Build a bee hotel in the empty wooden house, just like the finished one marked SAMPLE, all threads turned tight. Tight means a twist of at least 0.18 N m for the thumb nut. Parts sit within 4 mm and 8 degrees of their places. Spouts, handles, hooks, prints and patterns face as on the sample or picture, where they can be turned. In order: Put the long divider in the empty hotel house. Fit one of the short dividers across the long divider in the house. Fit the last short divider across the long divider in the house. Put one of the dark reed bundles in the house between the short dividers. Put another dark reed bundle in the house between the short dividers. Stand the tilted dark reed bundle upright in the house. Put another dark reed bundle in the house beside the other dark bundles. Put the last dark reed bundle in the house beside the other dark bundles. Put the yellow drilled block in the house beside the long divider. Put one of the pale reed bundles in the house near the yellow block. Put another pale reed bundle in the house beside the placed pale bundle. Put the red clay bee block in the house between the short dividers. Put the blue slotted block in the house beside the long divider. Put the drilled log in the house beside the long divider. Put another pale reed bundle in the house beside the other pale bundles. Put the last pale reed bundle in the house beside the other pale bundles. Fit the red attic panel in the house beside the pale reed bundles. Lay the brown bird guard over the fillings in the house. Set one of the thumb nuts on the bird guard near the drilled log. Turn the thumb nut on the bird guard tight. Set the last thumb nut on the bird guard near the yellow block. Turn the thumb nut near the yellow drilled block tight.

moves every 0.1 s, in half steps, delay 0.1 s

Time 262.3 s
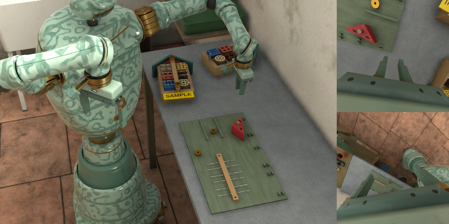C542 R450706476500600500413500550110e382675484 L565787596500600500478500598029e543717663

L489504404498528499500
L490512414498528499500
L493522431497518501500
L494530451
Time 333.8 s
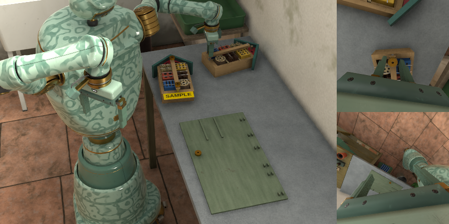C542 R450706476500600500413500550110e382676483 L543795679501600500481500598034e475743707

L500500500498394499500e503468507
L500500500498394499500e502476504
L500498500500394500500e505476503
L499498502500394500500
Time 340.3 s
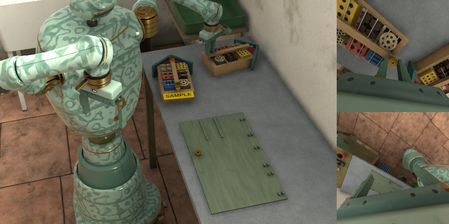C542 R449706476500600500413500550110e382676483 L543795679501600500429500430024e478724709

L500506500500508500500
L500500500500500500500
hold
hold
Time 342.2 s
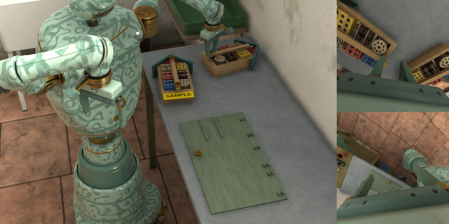C542 R449706476500600500413500550110e382676483 L543787667501600500430501429041e484720708

L501498400499494502500e583496476
L500498399498494499500e586500468
L496500397498494499500e587504462
L495500399498494499500e587508455
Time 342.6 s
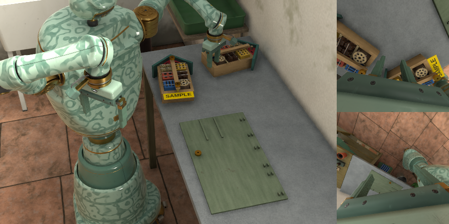C542 R450706476500600500413500550110e382676483 L543787644500600500433501426041e502719703

L492500399500494500500e589514446
L490498400499494502500
L485498399497492501500
L482498400498492499500
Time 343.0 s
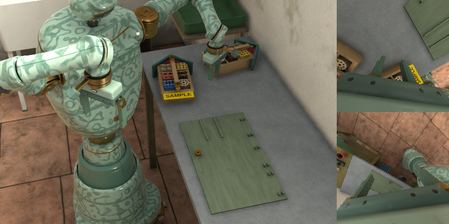C542 R450706476500600500413500550110e382676483 L541787622500600500436500423041e522722691

L481500401500494500500
L480500400500494500500
L479500402498492499500e557512403
L476500402497492501500
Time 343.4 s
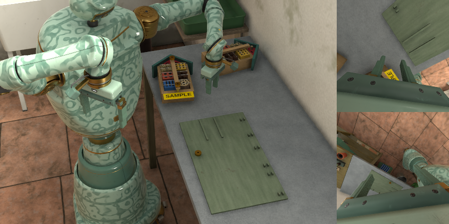C542 R450706476500600500413500550110e382676483 L537787599500600501441501419041e539727672

L474498401497494501500
L474500401498494499500
L474500401498494499500
L473498403500494500500
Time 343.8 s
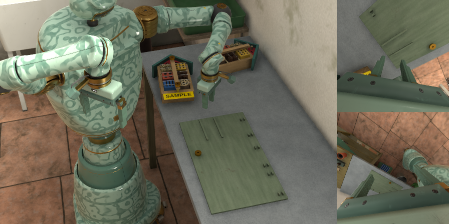C542 R450706476500600500413500550110e382676483 L531787577500600500445500416041e548729648

L475500404499494502500
L476504402497494501500
L475510407498492499500
L478520421498494499500
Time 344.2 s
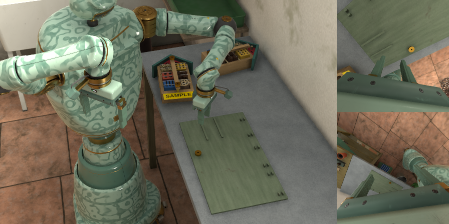C542 R450706476500600500413500550110e382676483 L525787556500600500449500414041e549729624

L484532437498496499500
L490544457
L494550472
L497556486497500501500
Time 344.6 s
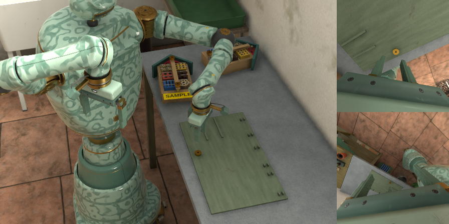C542 R450706475500600500413500550110e382676483 L521794541500600500452500412041e546733609

L501556496
L500546500
L501530503
L502514501
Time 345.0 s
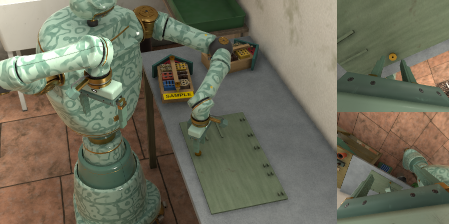C542 R450706476500600500413500550110e382676483 L521806539500600500452500412041e544741607

hold
L499500502
hold
hold
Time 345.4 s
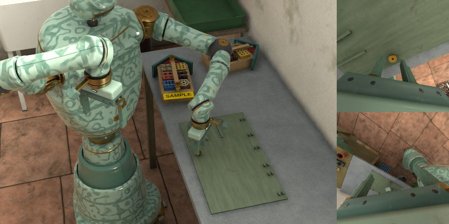C542 R450706476500600500413500550110e382676483 L521808539500600499452499412041e544742608

hold
L497504501
L497512501
L496520502
L496524502
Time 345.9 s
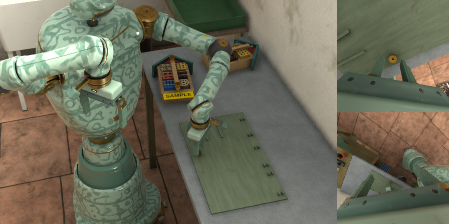C542 R450706476500600500413500550110e382676483 L521809539500600499452499412041e543743608

L497522501
L499516502
hold
L500502500
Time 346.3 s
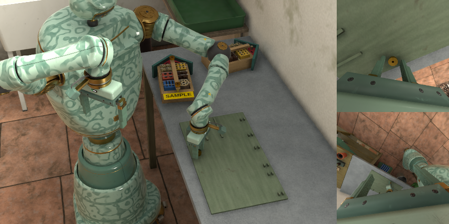C542 R450706476500600500413500550110e382676483 L520814539500600499452499412041e543745607

hold
L499498502500500500475
L499498502
hold
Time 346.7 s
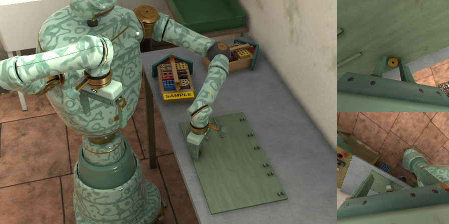C542 R450706476500600500413500550110e382676483 L520814539500600499452499412025e543746608

hold
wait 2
L500486500
L500470500
L500444500
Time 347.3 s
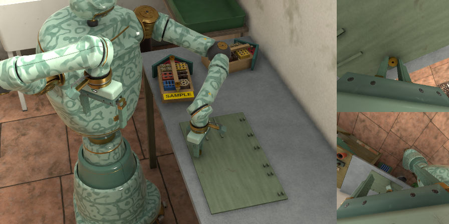C542 R450706476500600500413500550110e382676483 L520812539500600499452499412024e543745608

L499422502
L501408506
L506404513502498501500
L512418532502492501500
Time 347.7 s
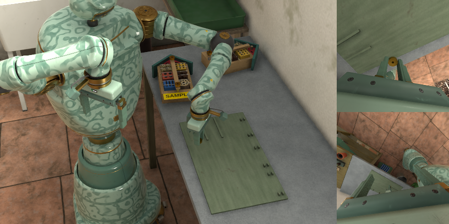C542 R450706476500600500413500550110e382676483 L520795540500600499452499412024e545735608

L521438552502486501500
L529460569502476501500e516476570
L534476580500466500500
L537488589500464500500
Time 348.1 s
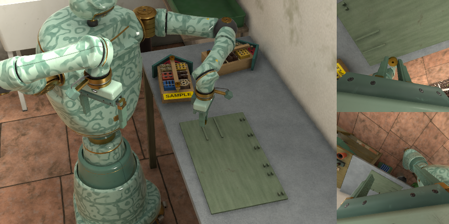C542 R450706476500600500413500550110e382676483 L526783552500600499465499406024e549726619

L539496597502466501500
L540500599502466501500
L540500599503466499500
L540500599503466499500
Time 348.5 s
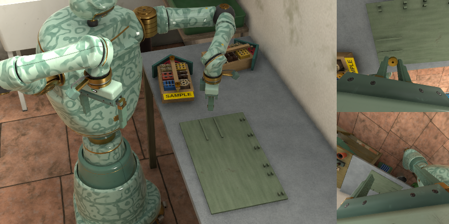C542 R450706476500600500413500550110e382676483 L534782573500600499491499400024e549724642

L540500599502466501500
L540502599500466500500
L540502599501466498500
L540500599503466499500
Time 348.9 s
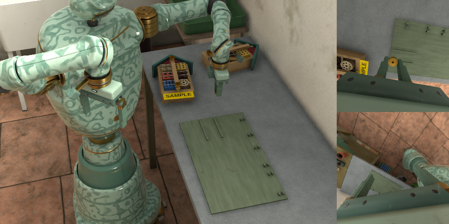C542 R450706476500600500413500550110e382676483 L543782594500600499516499401024e542724664

L540498599502466501500
L540500599500466500500
L539500597501466498500
L540500596503466499500
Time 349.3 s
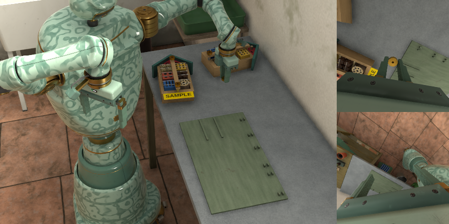C542 R450706476500600500413500550110e382676483 L553782615500600499541499409024e530723683

L540500596502468501500
L540498596500468500500e452502540
L540498596501466498500e452502536
L540500596501466498500e460504528
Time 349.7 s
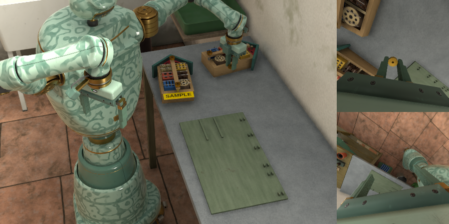C542 R450706476500600500413500550110e382676483 L562782637500600499563499422024e519723694

L540500596501468498500
L540498596501468498500
L540498596503466499500
L540498596502466501500e492502504
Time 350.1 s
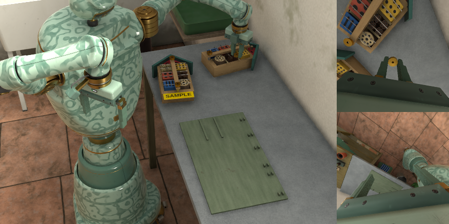C542 R450706476500600500413500550110e382676483 L571782658500600499581499441024e511723699

L540500596500468500500e496506502
L543500595501468498500e497504501
L541500594501466498500e508502496
L536504586501464498500e512502493
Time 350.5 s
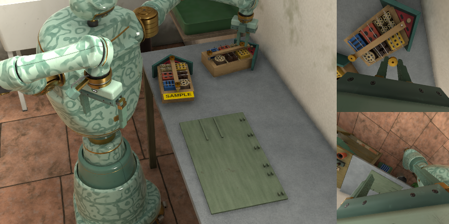C542 R450706476500600500413500550110e382676483 L580782679500600499593500463024e509723700

L533508577503466499500e519504489
L529516565503476499500
L523524549501488498500
L515526529501496498500
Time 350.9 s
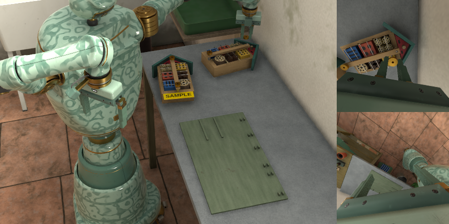C542 R450706476500600500413500550110e382676483 L586785696500600499599500484024e513724697

L507524512
L503514502
L501504498
hold
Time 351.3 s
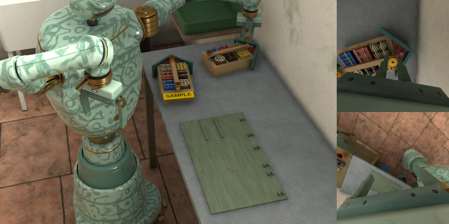C542 R450706476500600500413500550110e382676483 L588789698500600500599500485024e516725696

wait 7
L498500499
hold
hold
hold
L501500498
L502504497
L503506495
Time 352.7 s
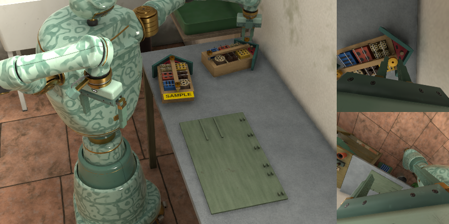C542 R450706476500600500413500550110e382676483 L588790698500600500599500485024e516725696

L503506495
L499508497
L498510499
L499510502
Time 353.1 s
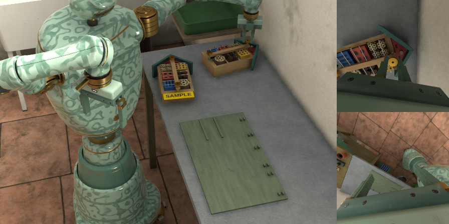C542 R450706476500600500413500550110e382676483 L588792697500600500599500485024e517725695

L500508500
L500500500
hold
hold
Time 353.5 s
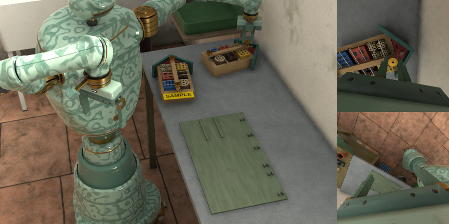C542 R449706476500600500413500550110e382676483 L588793697501600500599499485024e517725695

hold
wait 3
L497500501501502498500
hold
L498502499500502500500
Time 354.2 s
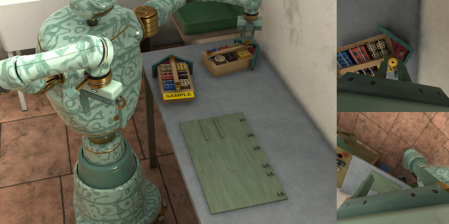C542 R450706476500600500413500550110e382676483 L588793697501600500599499484024e516725695

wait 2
L499502502
hold
L499502504
hold
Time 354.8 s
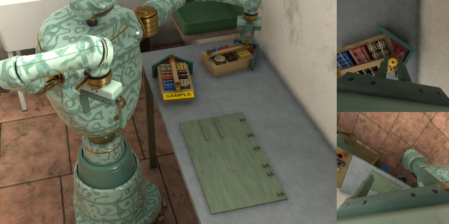C542 R450706476500600500413500550110e382676483 L588793697501600500599499483024e516725695

L501504503
hold
L500504500
hold
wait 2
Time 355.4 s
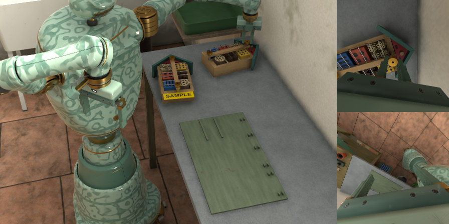C542 R449706476500600500413500550110e382676483 L588793697501600500599499483024e516725695

L500508500
L500512500
L500500500
hold
hold
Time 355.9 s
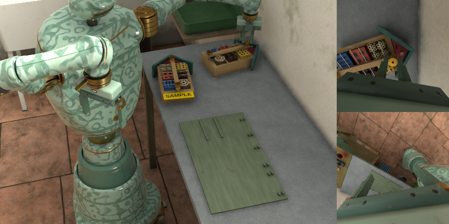C542 R450706476500600500413500550110e382676483 L588793697501600500599499483024e516725695

hold
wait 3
L498500499
L497502498499498502500
hold
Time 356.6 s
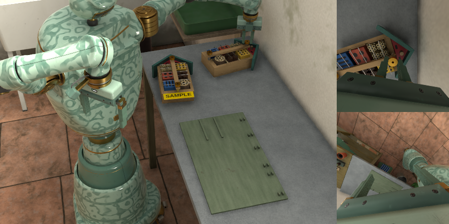C542 R450706476500600500413500550110e382676483 L588793697501600500599499483024e516725695

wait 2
L499502497
L499504497
L501504498
L502504497
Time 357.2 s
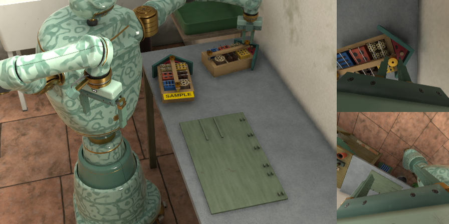C542 R449706476500600500413500550110e382676483 L588793697501600500599500484024e517724695

hold
hold
L497500498
hold
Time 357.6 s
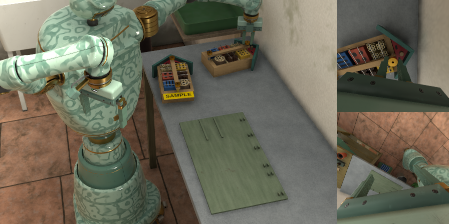C542 R450706476500600500413500550110e382676483 L589793697500600500599500484024e517725695

L497498501
hold
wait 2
L498502499
L498506499
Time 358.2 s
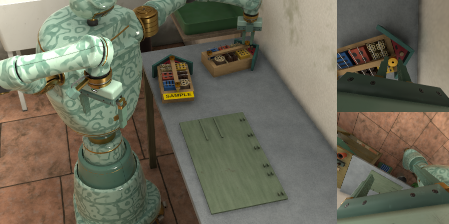C542 R450706476500600500413500550110e382676483 L589793697500600500599500484024e517725695

hold
L499498502
hold
hold
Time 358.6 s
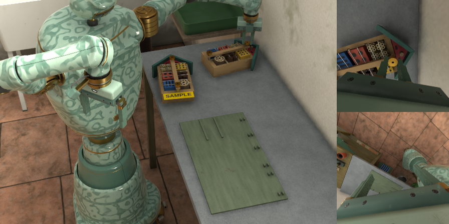C542 R450706476500600500413500550110e382676483 L589794697500600500599500484024e517725695

hold
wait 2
L497498501500542500500
L497498501500586500500
L497500501499602502500
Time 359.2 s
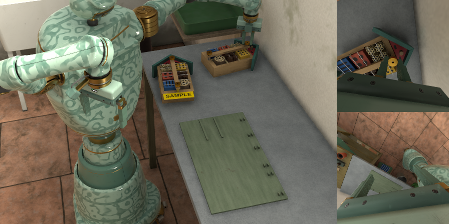C542 R450706476500600500413500550110e382676483 L589794697500600500593499463024e517725695

L497500501499602502500e499508502
L497500501500600500500
L497500501499600502500
L497500501499602502500e500510500
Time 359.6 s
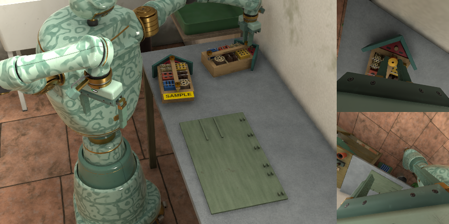C542 R450706476500600500413500550110e382676483 L589794697501600500541499409024e516726695

L497500501500602500500
L497500501500602500500
L497500501499600502500
Re498500499 L497500501499600502500e501512498
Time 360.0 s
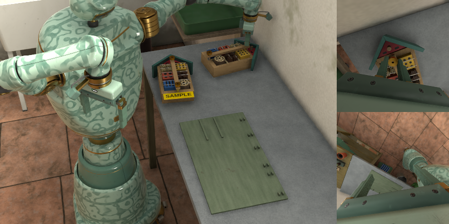C542 R450706476500600500413500550110e382676484 L588794697501600500465500406024e516727695

L497500501499602502500
L499500502499602502500
L497500501499602502500
L497500501499602502500e499514497
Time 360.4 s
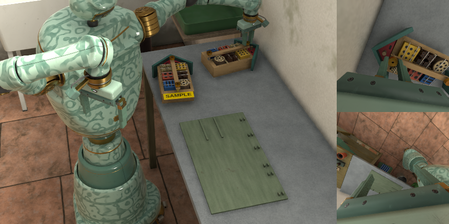C542 R450706476500600500413500550110e382676483 L588794697501600500409500458024e516729695

L497500501499602502500
L500500500499600502500
L499502502499600502500
L500502500500602500500e501512498
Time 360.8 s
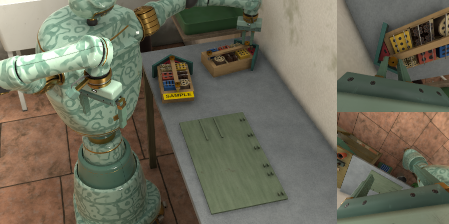C542 R449706476500600500413500550110e382676483 L588794697501600499406501533024e516731695

L499502502500594500500
L500502500499558502500
L499502502502520501500
hold
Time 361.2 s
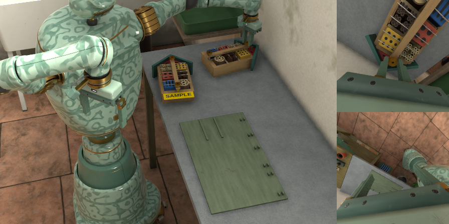C542 R449706476500600500413500550110e382675483 L588794697501600500437501577024e516733695

hold
L500500500500500500500
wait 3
L500500500502456501510
L500502500502412501500
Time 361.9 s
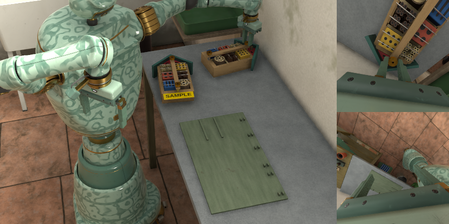C542 R450706476500600500413500550110e382675483 L588794697501600499437501578024e516733695

L500500500500398500500e500494500
L500498500500398500500
L497498501500398500500
L498500499500398500500
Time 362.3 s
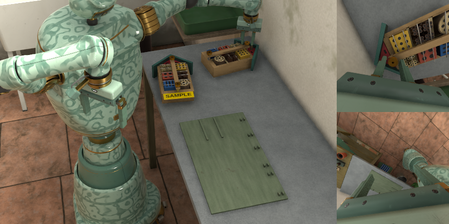C542 R450706476500600500413500550110e382675483 L588794697500600500402500518034e516731695

L500500500500398500500e503496499
L500498500500398500500
L499498502500398500500
L500498500502398501500
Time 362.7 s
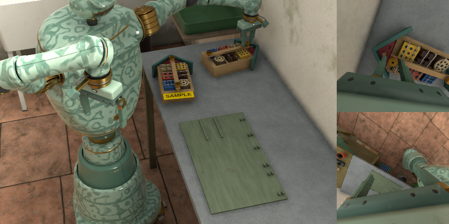C542 R450706476500600500413500550110e382675483 L588794697500600499418500443034e516729695

L500500500502398501500e504494498
L500500500500398500500
L500498500501398498500
L497498501501398498500
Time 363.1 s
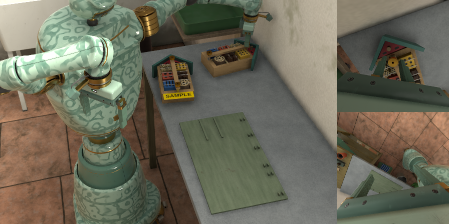C542 R450706476500600500413500550110e382676483 L589794697500600500481500402034e517727695

L497498501500398500500e502496501
L499498502500398500500
L500500500500398500500
L500500500500398500500e502496501
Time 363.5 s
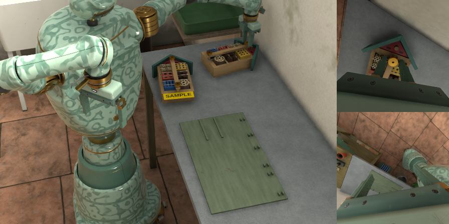C542 R450706476500600500413500550110e382676483 L588794697500600500556500417034e517725695

L500498500500400500500
L500498500501400498500
L500500500501398498500
L500500500500398500500e500498500
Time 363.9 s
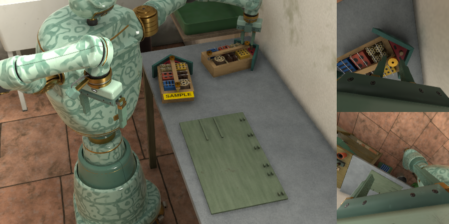C542 R450706476500600500413500550110e382675483 L588794697500600500598500479034e517724695

L500498500500398500500
L499498502500412500481
L497500501500484500500
L498500499500562500500
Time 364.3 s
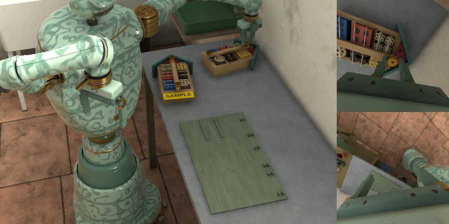C542 R450706476500600500413500550110e382675483 L588794697500600499586500551026e518723694

L498500499500598500500e498510503
L498500499500604500500
L498500499500604500500
L498500499500604500500
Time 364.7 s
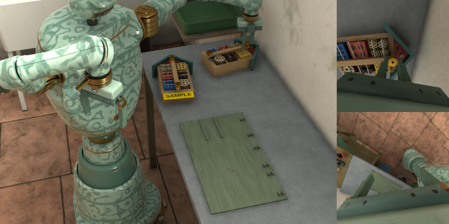C542 R450706476500600500413500550110e382675483 L589794697500600500600500494024e517724695

L498500499499604502500e496508502
L498500499499604502500
L498500499499602502500
Re501500498 L498500499499602502500e497510501
